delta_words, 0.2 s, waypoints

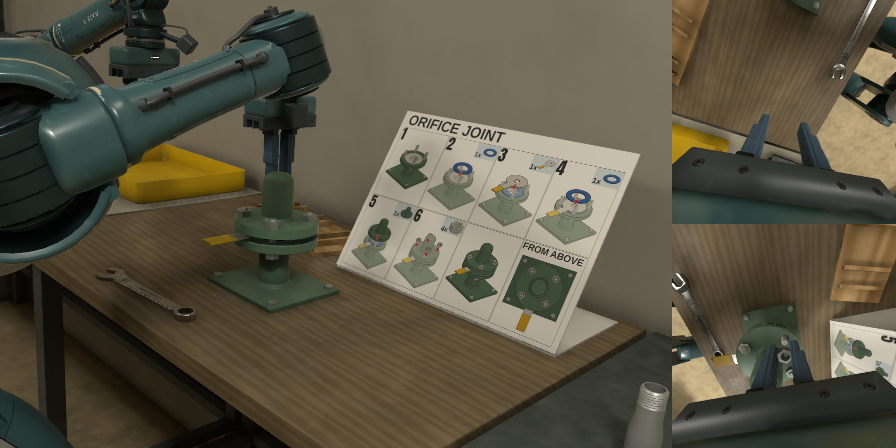R -73 241 1101, 1 100 -1, 69 0 72, 18. L -309 190 1204, 0 100 0, -61 0 -79, 40. Base. Camera 412, 2 28 96, 100 -8 0

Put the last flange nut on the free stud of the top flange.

R down 2 near 1 tipaway 0 close 6 L right 0 open 1 B500500500
